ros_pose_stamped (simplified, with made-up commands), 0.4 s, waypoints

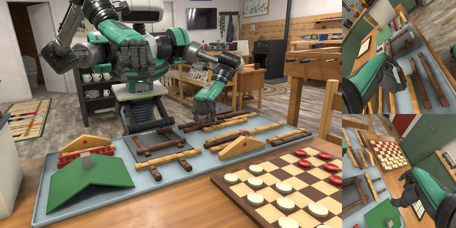R 697 -194 257, 0 0 -100, 82 57 0, 42, tips 15 8 125, 15 86 126, 6 44 74, -10 40 66, -22 39 59. L 571 72 63, 0 1 -100, -17 99 1, 33, tips 15 -14 124, 15 -78 125, 6 -45 63, -10 -42 56, -22 -41 51. Base. Camera 1216 -326 340, -88 36 -32, 40 91 -6
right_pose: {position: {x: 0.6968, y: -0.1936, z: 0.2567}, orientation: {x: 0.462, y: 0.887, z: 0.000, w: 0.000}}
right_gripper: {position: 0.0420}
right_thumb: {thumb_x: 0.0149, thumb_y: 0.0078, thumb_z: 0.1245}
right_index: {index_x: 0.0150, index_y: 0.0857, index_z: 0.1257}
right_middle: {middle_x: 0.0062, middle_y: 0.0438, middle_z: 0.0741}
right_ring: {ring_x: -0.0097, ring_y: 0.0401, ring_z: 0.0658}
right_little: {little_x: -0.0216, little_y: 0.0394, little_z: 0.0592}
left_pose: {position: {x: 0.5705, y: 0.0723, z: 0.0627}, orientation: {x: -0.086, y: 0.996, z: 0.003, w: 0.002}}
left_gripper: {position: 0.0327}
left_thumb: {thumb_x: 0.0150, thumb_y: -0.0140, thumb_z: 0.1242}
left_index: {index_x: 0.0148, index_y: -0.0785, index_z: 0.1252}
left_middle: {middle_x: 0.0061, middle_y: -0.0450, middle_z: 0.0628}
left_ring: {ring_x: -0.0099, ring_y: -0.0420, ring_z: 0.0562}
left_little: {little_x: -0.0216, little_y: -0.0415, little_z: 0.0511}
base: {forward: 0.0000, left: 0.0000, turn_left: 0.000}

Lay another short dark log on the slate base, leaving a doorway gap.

right_pose: {position: {x: 0.6969, y: -0.1938, z: 0.2563}, orientation: {x: 0.462, y: 0.887, z: 0.001, w: 0.000}}
right_gripper: {position: 0.0419}
right_thumb: {thumb_x: 0.0148, thumb_y: 0.0081, thumb_z: 0.1245}
right_index: {index_x: 0.0143, index_y: 0.0857, index_z: 0.1256}
right_middle: {middle_x: 0.0062, middle_y: 0.0438, middle_z: 0.0736}
right_ring: {ring_x: -0.0097, ring_y: 0.0400, ring_z: 0.0654}
right_little: {little_x: -0.0213, little_y: 0.0393, little_z: 0.0586}
left_pose: {position: {x: 0.5441, y: -0.0503, z: 0.0663}, orientation: {x: -0.044, y: 0.999, z: 0.001, w: 0.000}}
left_gripper: {position: 0.0176}
left_thumb: {thumb_x: 0.0159, thumb_y: -0.0238, thumb_z: 0.1233}
left_index: {index_x: 0.0162, index_y: -0.0698, index_z: 0.1245}
left_middle: {middle_x: 0.0061, middle_y: -0.0451, middle_z: 0.0628}
left_ring: {ring_x: -0.0107, ring_y: -0.0427, ring_z: 0.0556}
left_little: {little_x: -0.0208, little_y: -0.0408, little_z: 0.0519}
base: {forward: 0.0001, left: -0.0001, turn_left: 0.000}
